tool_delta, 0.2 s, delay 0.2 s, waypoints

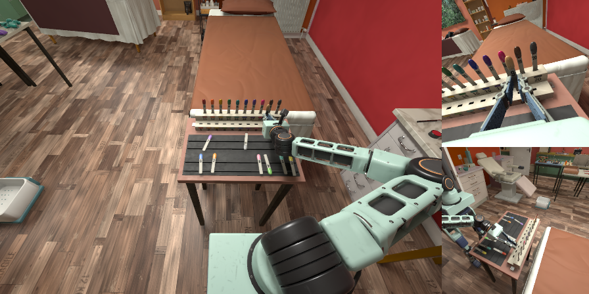R 225 616 653, 0 40 92, 100 -1 0, 13. Base. Camera 713, 0 80 61, 100 0 0

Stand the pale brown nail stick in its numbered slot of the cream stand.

R489501507498513501496 B500500500
